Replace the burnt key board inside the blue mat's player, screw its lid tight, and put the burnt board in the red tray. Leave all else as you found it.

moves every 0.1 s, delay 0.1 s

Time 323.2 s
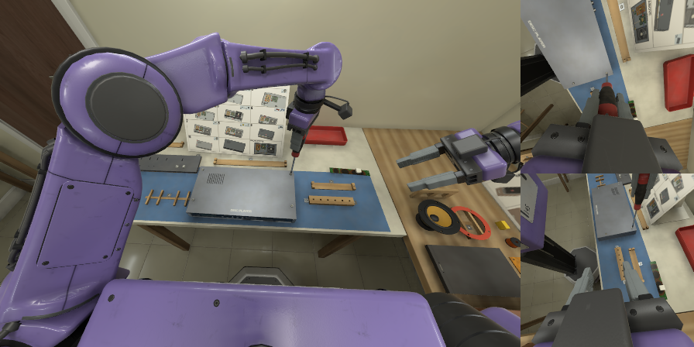C555 R585585309430571506508500600056e634578229 L530597346500600500554500584030e466527293 E502555

L501503500500549500500e490509513
L502502501500569500500
L502502501500580500500
L502502501500584500500e485518520
L502502500500586500500
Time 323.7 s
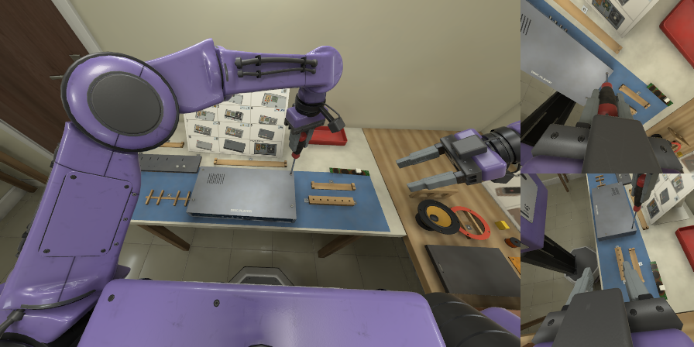C555 R585585309430571506508500600056e634578229 L531598346500600500595500530030e463530297 E502555

L501502499500586500500
L501502499500586499500e485522519
L501502499499586499500
L501502499499586500500
L500502499499586500500e489525515
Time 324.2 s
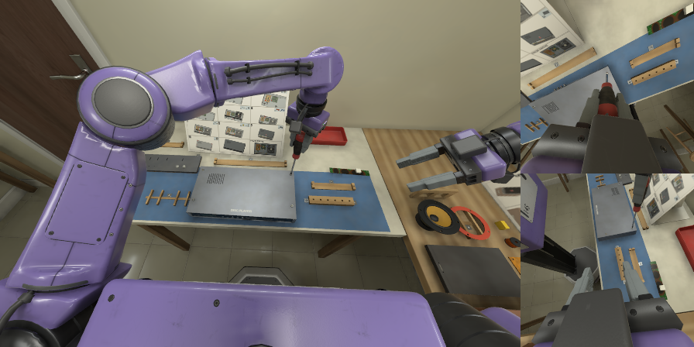C555 R585585309430571506508500600056e634578229 L531598345500600501568501427030e458537304 E502555

L500502498500586499500
L499502498500586499500e489527515
L498502499499586499500
L498502499499586499500e491527512
L498502500499586500500e494529511
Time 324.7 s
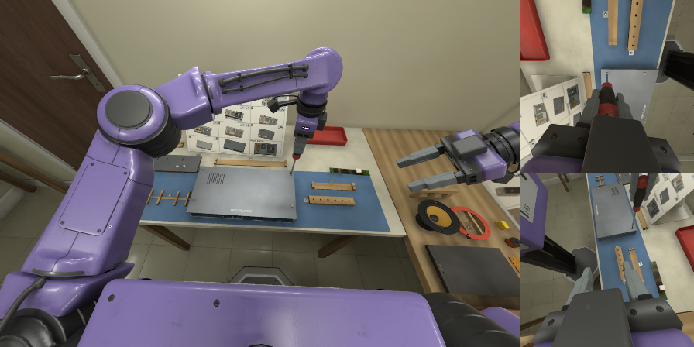C555 R585585309430571506508500600056e634578229 L531598345500600501464501407030e455546309 E502555

L498502499500587500500
L498501500500587500500e498530509
L498501500500587499500
L498501501499586500500e500531506
L498501501499586500500
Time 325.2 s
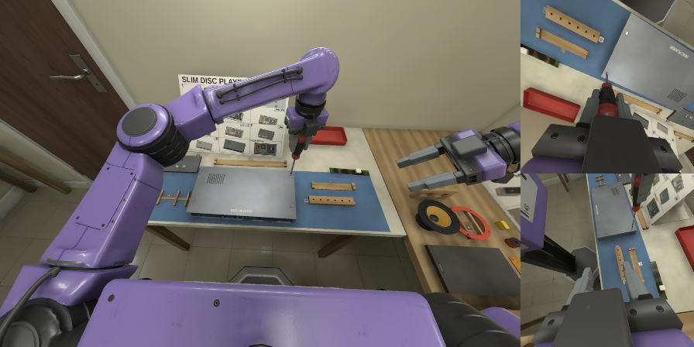C555 R585585309430571506508500600056e634578229 L530599345500600501400500492030e454556312 E502555

L498501502499582500500e503530503
L499501501499561500500
L499501501500537499500
hold
hold
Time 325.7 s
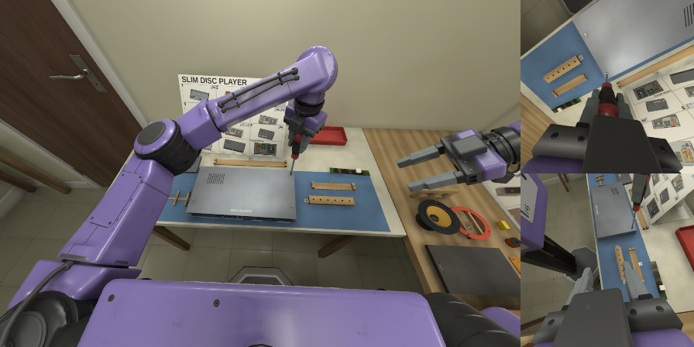C555 R585585309430571506508500600056e634578229 L530598345500600500428500570030e455565314 E502555

hold
hold
L500498500
L501495500500495500500
L501494500500475500500
L501495499500450500500e499480498
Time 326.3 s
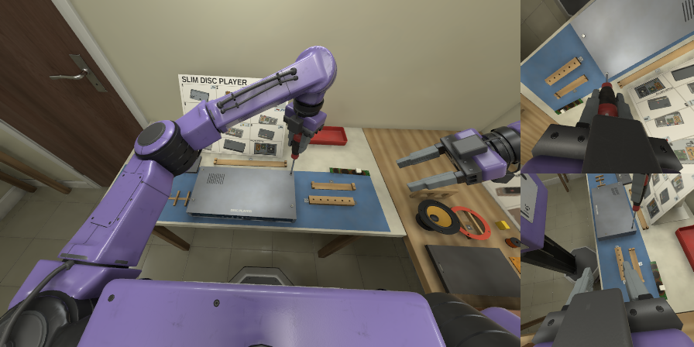C555 R585585309430571506508500600056e634578229 L529598345501600500431500572030e454565314 E502555

L501497498500430500500e497476497
L501499498499420500500
L501499499499417499500e498473495
L502499500499415500500
L502499500500415500500e501473492
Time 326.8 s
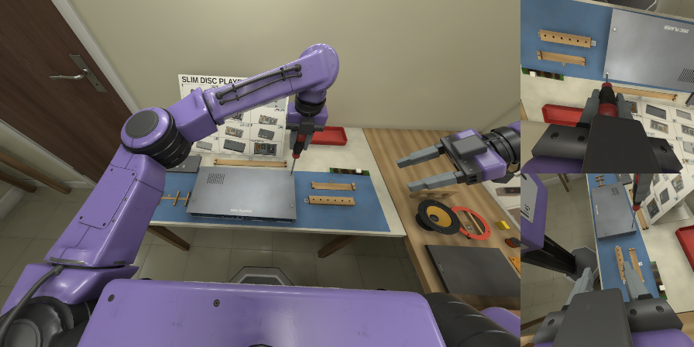C555 R585585309430571506508500600056e634578229 L530597345500600500400500499030e454557312 E502555

L502499500500414500500
L501499501500414500500e504475491
L501499501500414500500
L501499502500414500500e507477489
L501499502500414500500
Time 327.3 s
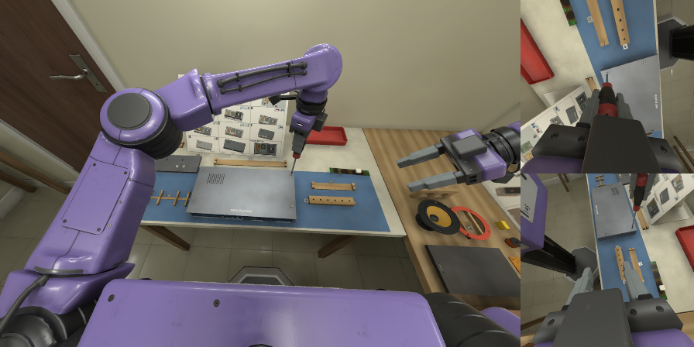C555 R585585309430571506508500600056e634578229 L531597345500600500458500409030e455547309 E502555

L500499502500414499500
L500499502500415499500e509478486
L499499503500415499500
L499499503499415500500e511483486
L498499502499414500500
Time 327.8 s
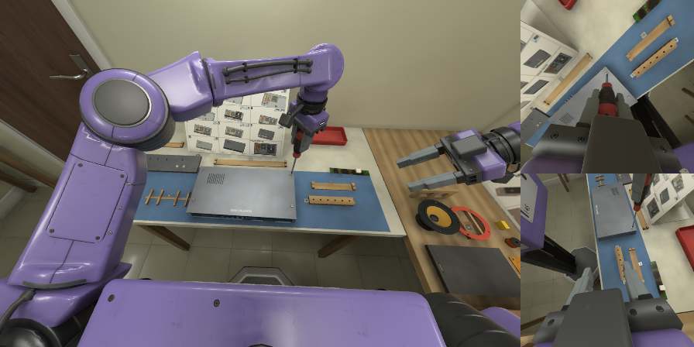C555 R585585309430571506508500600056e634578229 L531597346500600500563500422030e458538304 E502555

L498499502500414500500
L498499501500414500500e512482483
L497499501500414500500
L497499500500414500500
L497500500500419500500e513487483
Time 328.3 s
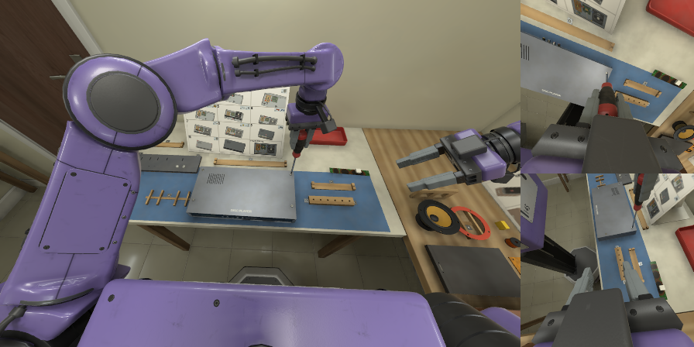C555 R585585309430571506508500600056e634578229 L531597346500600500597500523030e463531298 E502555

L498503500500440500500
L499505500500468500500
L500505500501509500500
L501504500500544500500
L502502500501568500500e487512516
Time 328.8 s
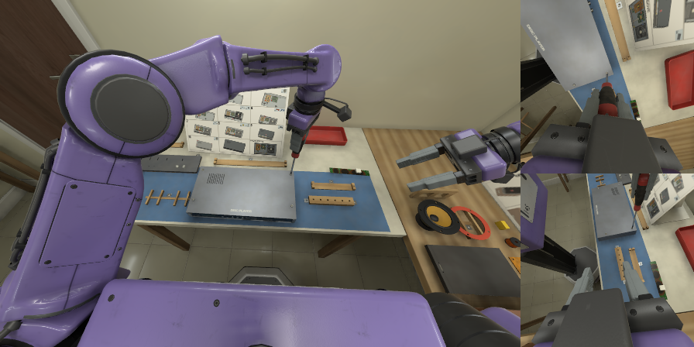C555 R585585309430571506508500600056e634578229 L530598346500600500560500580030e466528294 E502555

L502502501500580500500
L502501501500584500500
L502501501500586499500
L501501500500586499500e485519519
L501501499500587499500
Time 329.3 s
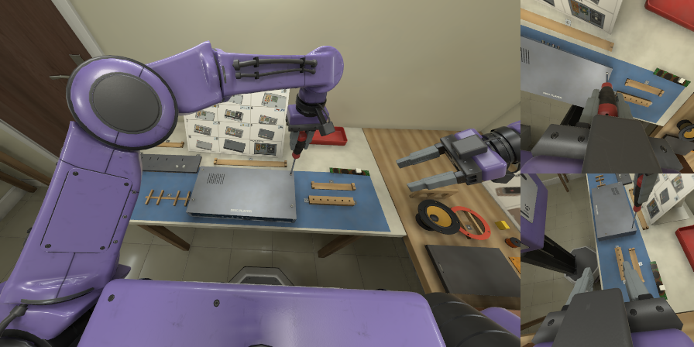C555 R585585309430571506508500600056e634578229 L531598346499600500600501497030e462533299 E502555

L501501499500587499500
L501501499500587499500e487523517
L501501499500587499500
L500501499500586499500e489526516
L500501499500586499500
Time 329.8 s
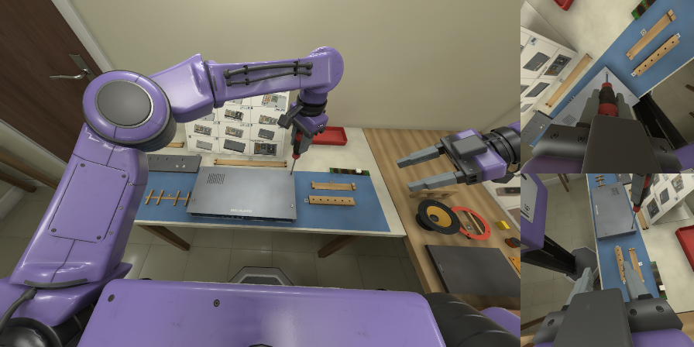C555 R585585309430571506508500600056e634578229 L531598345500600500540501409030e457540306 E502555

L499501499500586499500e490527514
L499501499500587499500
L498501499500587499500e491528512
L498501500499587499500
L498501500499587499500e496531510
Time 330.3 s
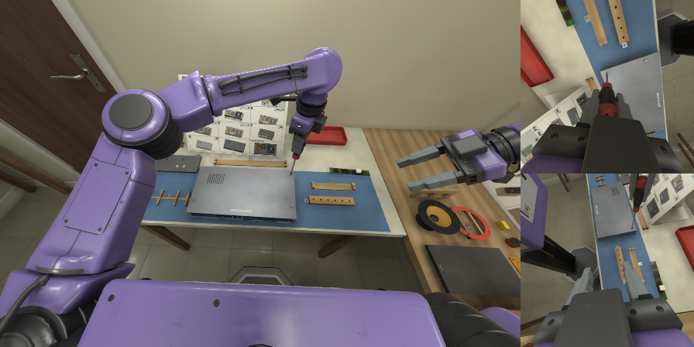C555 R585585309430571506508500600056e634578229 L531599345499600501435500424030e455549310 E502555

L498501501500587500500
L498501501500586499500e498531507
L498501501500586499500
L498501502500582499500e503530505
L499501502500562500500
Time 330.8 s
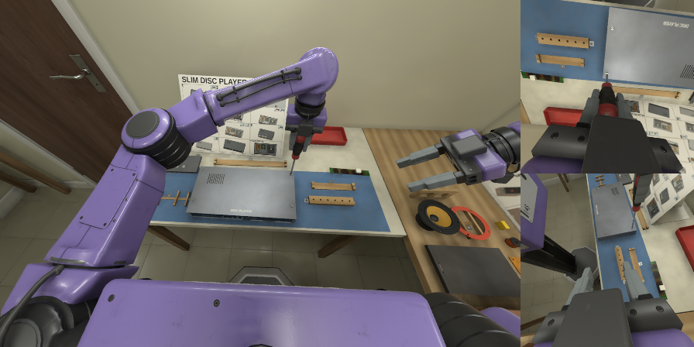C555 R585585309430571506508500600056e634578229 L530599345500600501403500525030e454559313 E502555

hold
hold
hold
hold
hold
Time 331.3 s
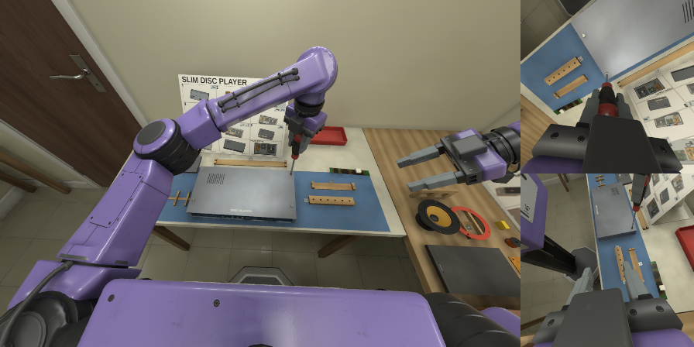C555 R585585309430571506508500600056e634578229 L530599345500600500430500571030e455565314 E502555

L500498500
L500495500500496500500
L500494500500475499500
L501495499500451499500e497482498
L501497499500430499500e496477497
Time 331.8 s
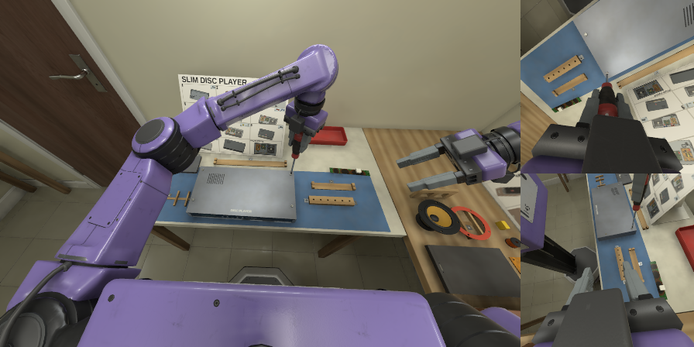C555 R585585309430571506508500600056e634578229 L530598345500600500427500568030e455563313 E502555

L501499499500420500500
L502499499499416500500e500473494
L502499500499415500500
L502499500500415499500e503474493
L501499501500415500500
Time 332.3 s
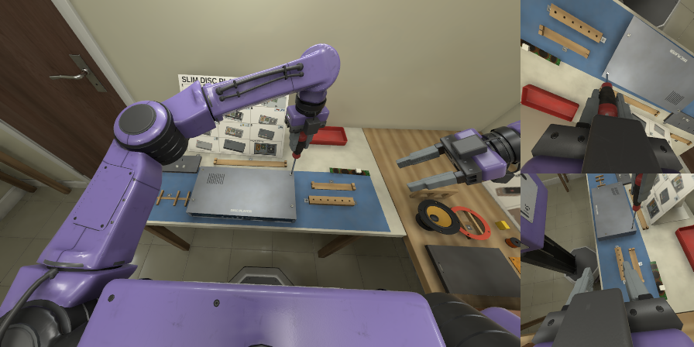C555 R585585309430571506508500600056e634578229 L531597345500600500406500466030e454554312 E502555

L501499501500414500500e504475490
L501499501500414500500
L501499502500414500500e507477489
L501499502500414499500
L500499502500414499500
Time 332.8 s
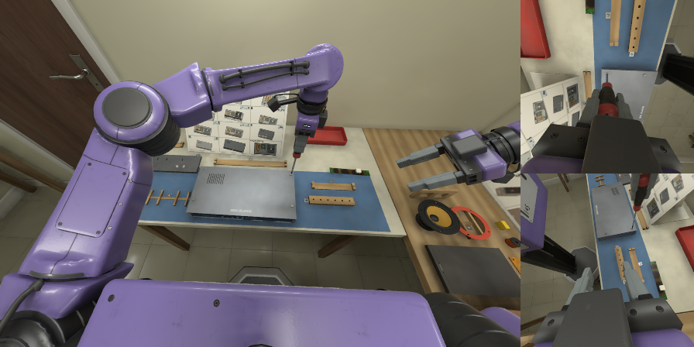C555 R585585309430571506508500600056e634578229 L531597345500600500490500401030e456544308 E502555

L500499502500414499500e509479486
L499499502500415500500
L499499502499415500500
L498499502499415500500e511482485
L497499502500414499500
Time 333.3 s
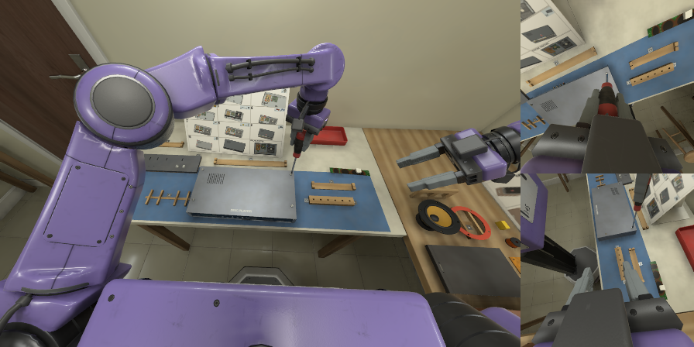C555 R585585309430571506508500600056e634578229 L531597346500600500585500447030e459536302 E502555

L497499501500414499500
L497499501500414500500e513484483
L498499500500414500500
L498500500500419500500e512490486
L498503500500439500500
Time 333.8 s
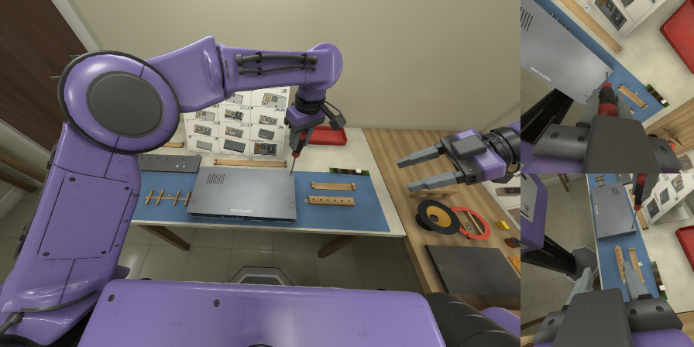C555 R585585309430571506508500600056e634578229 L530597346500600500584500554030e464529296 E502555

L499506500500468500500e500500500
L499505500500509500500e494506508
L501504500500544500500e488511515
L501503501501568500500e486514517
L502502501500580500500
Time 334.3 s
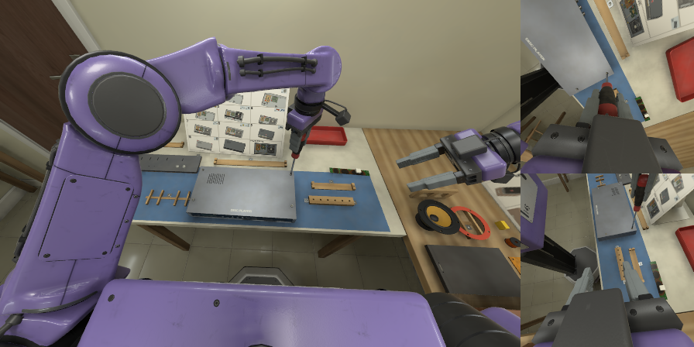C555 R585585309430571506508500600056e634578230 L530599346500600500575500566030e465529296 E502555

L502501501500584500500
L502501501500586500500e486520518
L501501500500586499500
L501501500500587499500
L501501500500587499500
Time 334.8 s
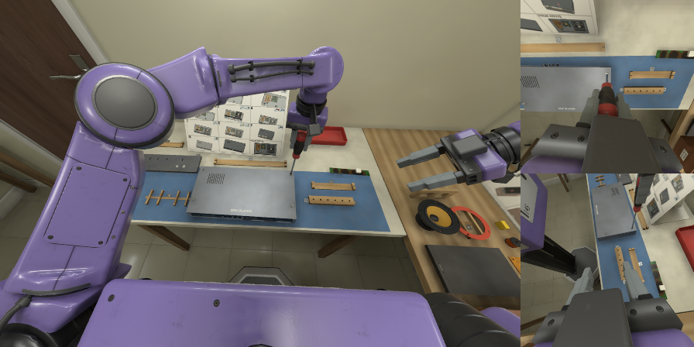C555 R585585309430571506508500600056e634578229 L531599346499600500593501464030e460535302 E502555

L501501499500587499500
L501501499500586499500e490521513
L500501499500586499500
L500501499500586499500e490525513
L499501499500587499500
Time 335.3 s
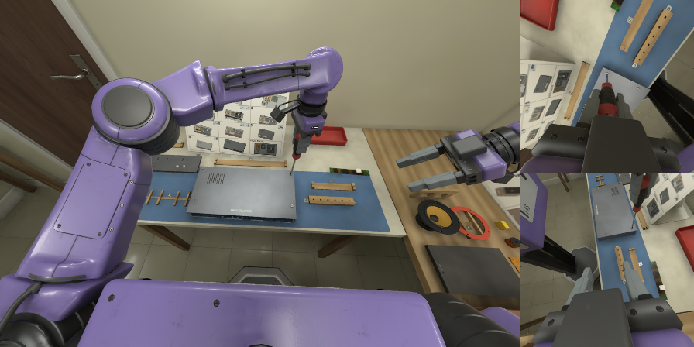C555 R585585309430571506508500600056e634578229 L531599345499600500508500400030e457543307 E502555

L499501499500587499500e492528512
L499501499500587499500
L498501500500586499500e493530510
L498501500500586499500
L498501500500586499500e497530508
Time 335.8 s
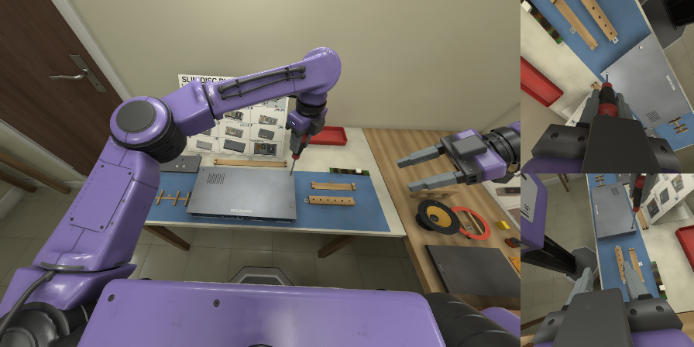C555 R585585309430571506508500600056e634578229 L531599345499600500420500440030e454552311 E502555

L498501501500586499500
L498501501500587499500e501531506
L499501502500582500500
L499501501500562500500
hold
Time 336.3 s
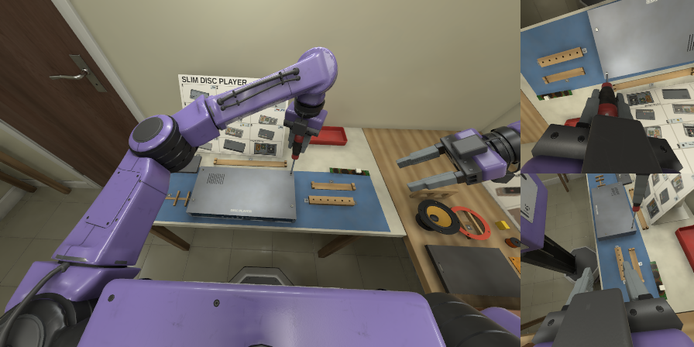C555 R585585309430571506508500600056e634578229 L530599345500600500416500555030e454562313 E502555

hold
hold
hold
hold
L500498501
L500495500500496500500
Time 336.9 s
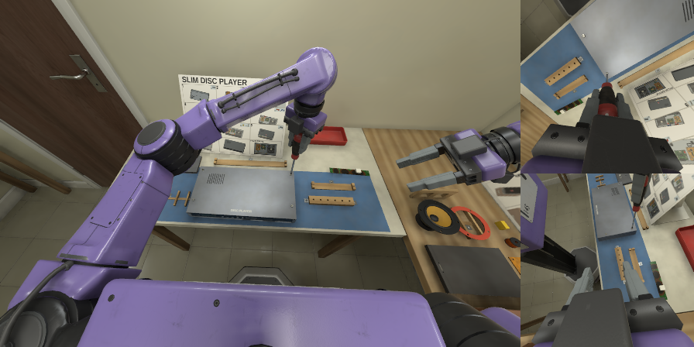C555 R585585309430571506508500600056e634578229 L530599345500600500430500572030e455565314 E502555

L500494500500475500500e500491499
L501495499500451499500e496483498
L501497498500430499500e497479498
L501499499500420499500
L502499499500416500500
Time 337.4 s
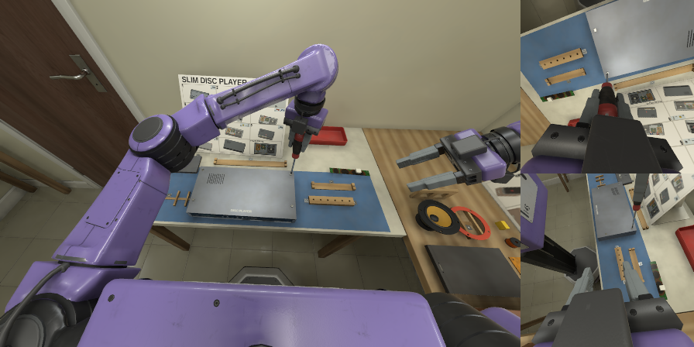C555 R585585309430571506508500600056e634578229 L530598345500600500409500541030e454561313 E502555

L502499500500415500500e501472493
L502499500499415500500
L502499500499415499500e503476492
L501499501500414499500
L501499502500414500500e505477490
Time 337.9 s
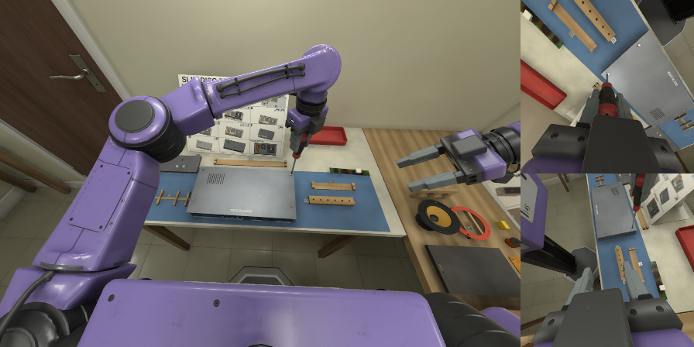C555 R585585309430571506508500600056e634578229 L531598345500600500422500437030e454551311 E502555

L501499502500414500500
L501499502499414500500
L500499502500414500500e508477487
L499499502500414500500
L499499503500414500500
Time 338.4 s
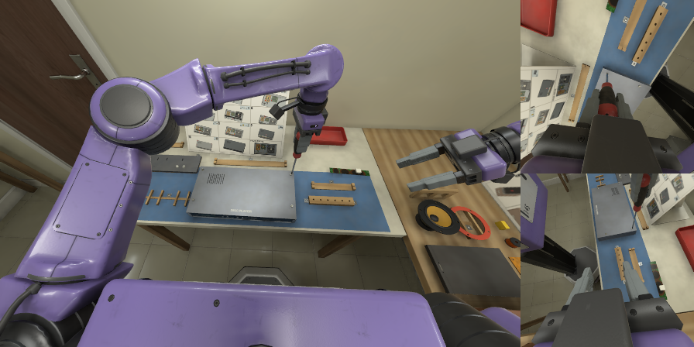C555 R585585309430571506508500600056e634578229 L531598345500600500523500403030e457541306 E502555

L499499502500415499500e510480485
L499499502500415499500
L498499502500415499500
L497499501500414500500e512483484
L497499501500414500500
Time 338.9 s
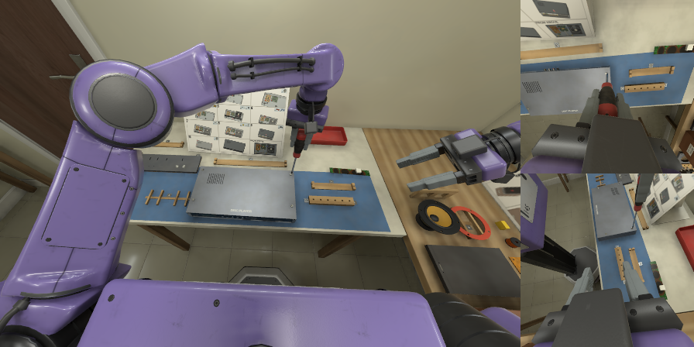C555 R585585309430571506508500600056e634578229 L531598346500600500598500478030e461533300 E502555

L497499500500414500500
L498500500500418500500
L498502500500439500500
L499505500500468500500e505497495
L500505500500509500500e496504505
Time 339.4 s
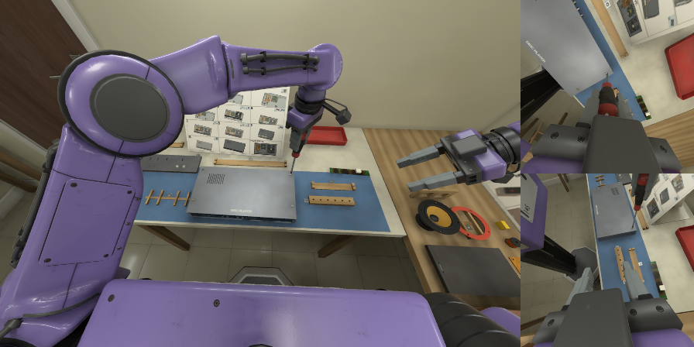C555 R585585309430571506508500600056e634578229 L530598346500600500571500570030e466528294 E502555

L500504500500544500500e489509513
L501503501501568499500e485511516
L502501501500580499500
L502501501500584499500
L502501501500586500500e486519519
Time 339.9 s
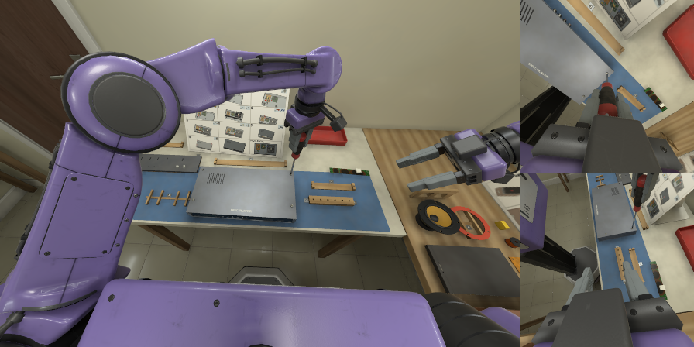C555 R585585309430571506508500600056e634578229 L530599346500600500592500540030e464530297 E502555

L502501500500586499500
L502501500500586499500
L501501499500586499500e486522517
L501501499500587499500
L501501499500587499500
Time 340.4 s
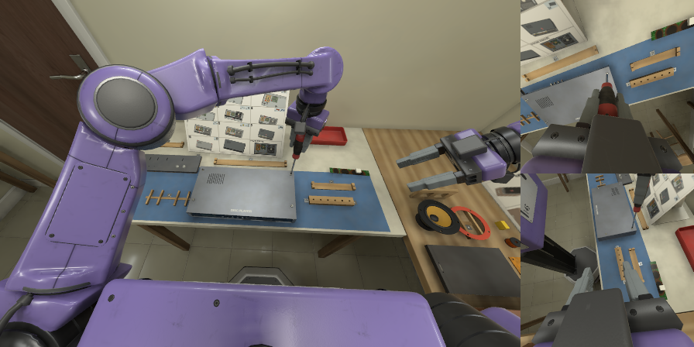C555 R585585309430571506508500600056e634578229 L531599346500600500576500435030e459537303 E502555

L500501499500587499500e488524515
L500501499500586499500
L499501499500586499500e489527514
L499501499500586499500
L499501499500587499500e492529512
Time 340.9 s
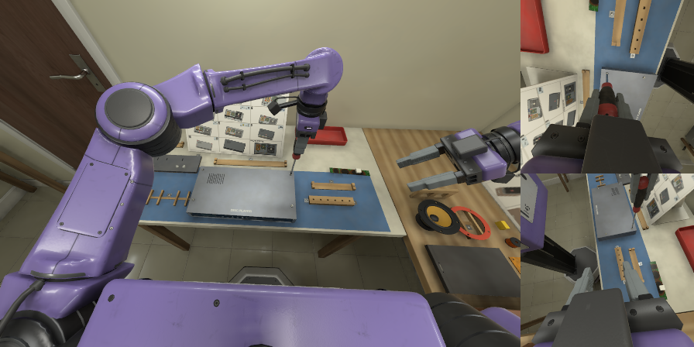C555 R585585309430571506508500600056e634578229 L531599345499600500475500403030e456545308 E502555

L498501500500587499500
L498501500499586499500e494530509
L498501501499586499500
L498501501500586499500e498529507
L498501501500586499500
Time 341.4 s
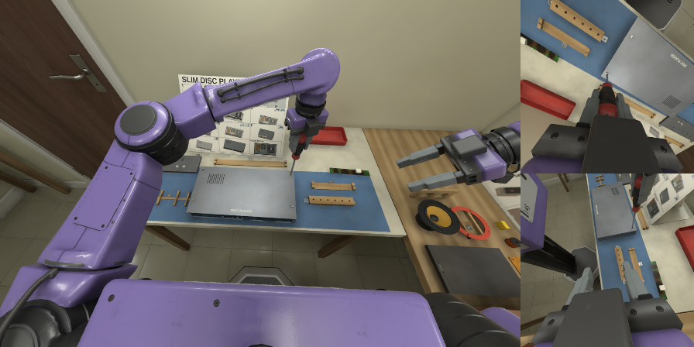C555 R585585309430571506508500600056e634578229 L530599345499600500402500481030e454555312 E502555

L498501501500582499500e502530505
L499501502500562499500
hold
hold
hold
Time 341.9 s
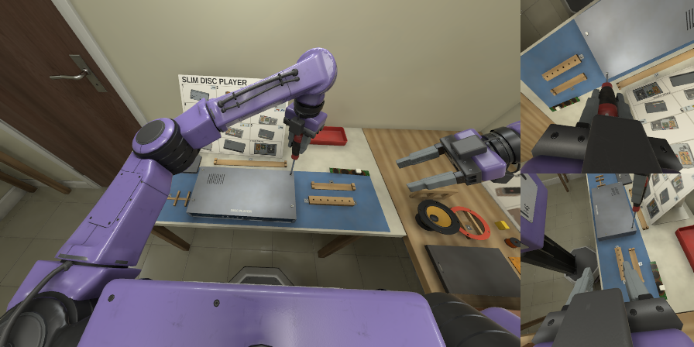C555 R585585309430571506508500600056e634578229 L530599345500600500427500568030e455565314 E502555

L500501500
hold
hold
L500498500500500500500
L501495500500496500500
L501494500500475500500
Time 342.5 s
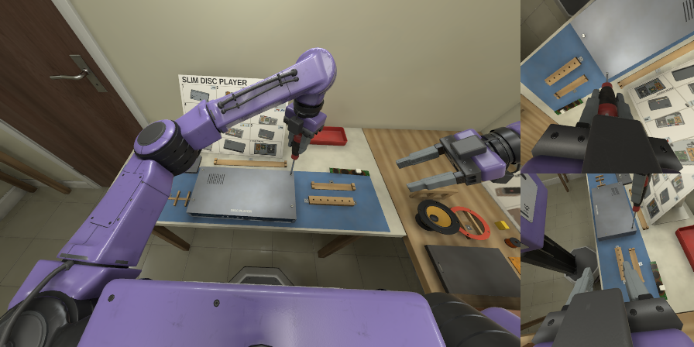C555 R585585309430571506508500600056e634578229 L530599345500600500430500572030e455565314 E502555

L501495499500451500500e499482498
L501497498500430500500e498477497
L501499499500420500500
L501499499500416500500
L501499500500415500500e500472493
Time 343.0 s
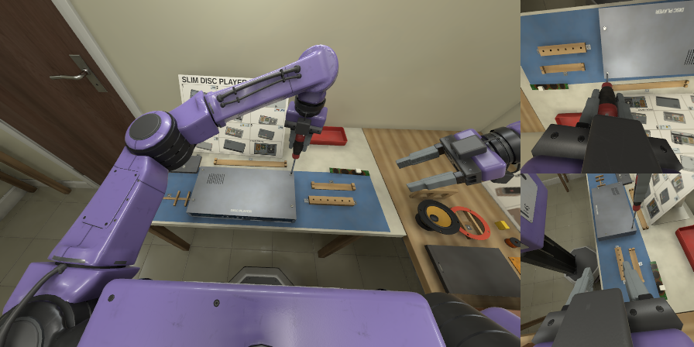C555 R585585309430571506508500600056e634578229 L530598345500600500402500521030e454559313 E502555

L502499500500414499500
L502499501500414499500e503476492
L502499501500414499500
L501499502499415500500
L500499502499415500500e507476488
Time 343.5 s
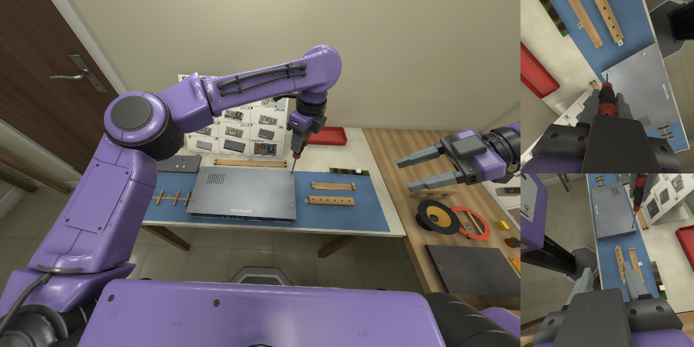C555 R585585309430571506508500600056e634578229 L531598345500600500438501421030e455548310 E502555

L500499502500414500500
L500499502500414500500e508479487
L499499502500414500500
L499499502500414499500e509481487
L498499502500415500500
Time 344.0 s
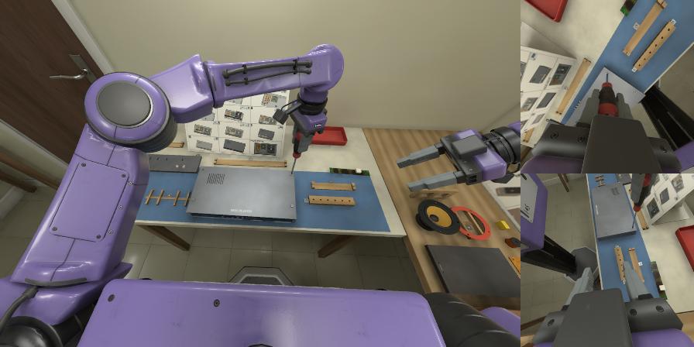C555 R585585309430571506508500600056e634578229 L531598346500600500544500410030e458539305 E502555

L498499502500415500500
L498499502500415500500e512482484
L498499501500414499500
L498499500500414499500
L497500500500414499500e514484482
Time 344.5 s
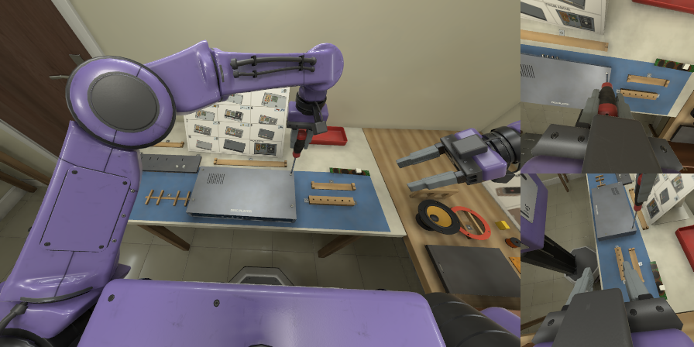C555 R585585309430571506508500600056e634578229 L531598346500600500600500501030e462532299 E502555

L497500500500418500500e512489485
L498503500500439500500
L499505500500468500500e501501500
L500505500500509500500e494506508
L501504501500544500500e488512515
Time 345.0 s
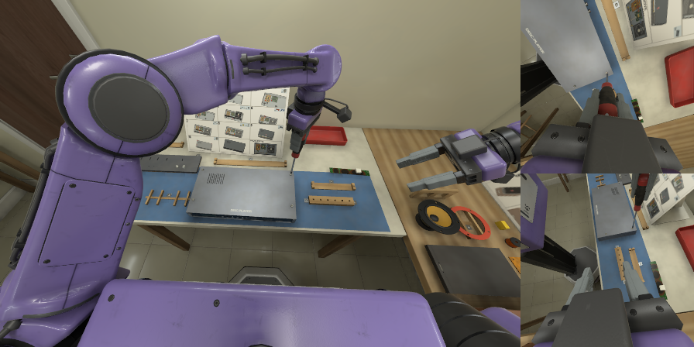C555 R585585309430571506508500600056e634578229 L530598346500600500559500581030e466528294 E502555

L501503501501568500500e486514518
L502502501501580500500
L502501501500584499500
L502501501500586500500e486519518
L502501501500587499500
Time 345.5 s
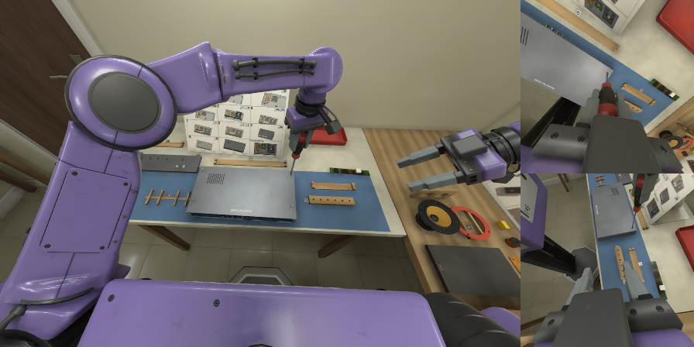C555 R585585309430571506508500600056e634578229 L531599346500600500598500519030e462532300 E502555

L501501500500587499500
L501501500500587499500
L501501499500586499500
L501501499500586499500e490522513
L501501499501586499500
